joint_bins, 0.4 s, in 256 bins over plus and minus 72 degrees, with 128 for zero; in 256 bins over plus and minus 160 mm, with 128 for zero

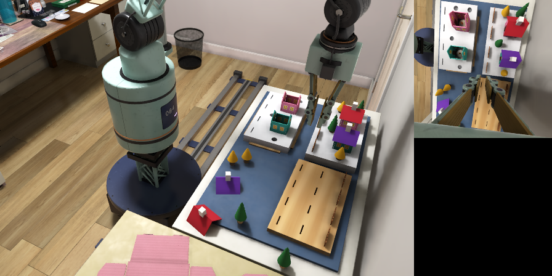R joints 10 29 107 1 45 -100, 730 -117 979, -2 1 -100, 100 0 -2, 16. Torso joints 51. Camera 808 -1013 1629, -33 68 -66, 90 44 0

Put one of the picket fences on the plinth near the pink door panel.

132 142 105 128 137 125 23 128
